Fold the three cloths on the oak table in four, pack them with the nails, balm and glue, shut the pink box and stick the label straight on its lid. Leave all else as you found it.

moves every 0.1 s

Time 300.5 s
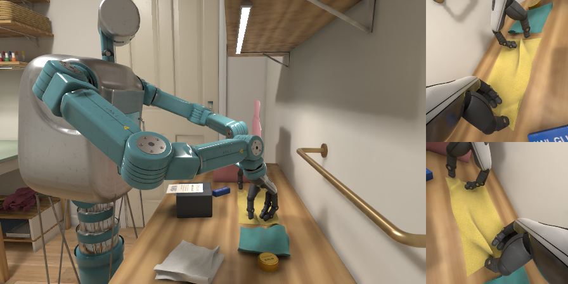C511 R532592425479597489587524543031t515524624i521569625m504570625e466536375 L530592477480597514419475553031t515477624i521431625m504430625e483527545

R497499499i500502500 L498500502
R497500499 L498500501
R497500499 L497499501
hold
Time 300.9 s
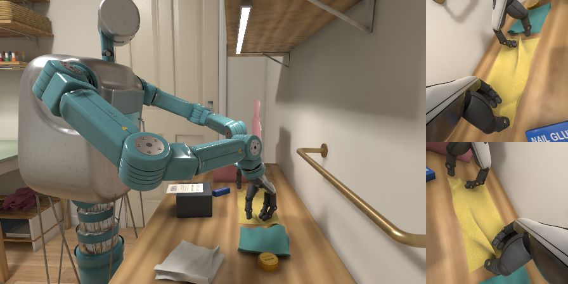C511 R531592425479597489587524543033t515523624i521570625m504570625e465536373 L530592478480597514419475554032t515477624i521430625m504430626e483527546

hold
hold
R500494499501500499500 L500494500499500498500
R500487499502499496500 L500487500497501496500
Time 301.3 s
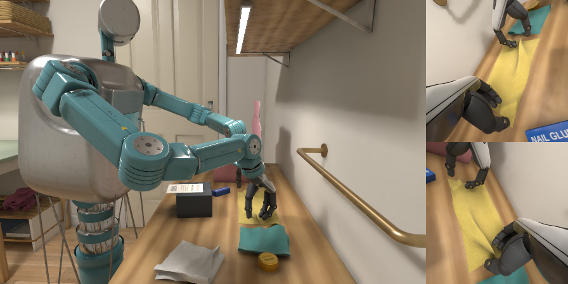C511 R531590425480597490587522543033t515523624i521570625m504570625e465536373 L529590478481597513419478554032t515477624i521430625m504430626e482527547

R499478499503497494500 L499478501496503495500
R499473501504494493500 L498473500495506494500
R501471501505490493500 L498471500494510493500
R503471501505488493500 L497472499494512493500
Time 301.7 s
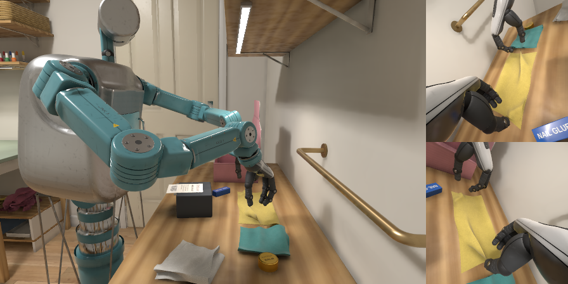C511 R532580425489599494585512552033t515523624i521570625m504570625e463534367 L529580478490599507422488562032t515477624i521430625m504430626e481524554

R505474501505488493500 L497474498495512494500
R505478502504490494500 L497478498495510495500
R504483502503492496500 L498483498496508497500
R503488502502494497500 L498489499498506498500e500493506
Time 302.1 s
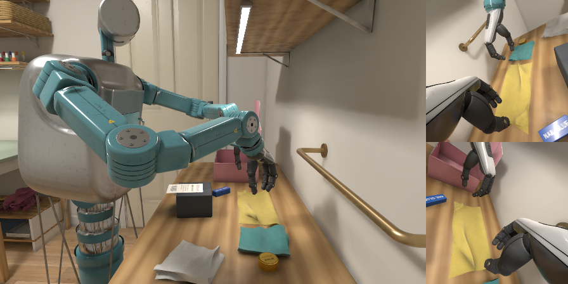C511 R534571426499600499577502564033t515523624i521570625m504570625e462531364 L528571477499600501432498573032t515477624i521430625m504430626e480521559

R502494500 L499494499
hold
L500500500
hold
hold
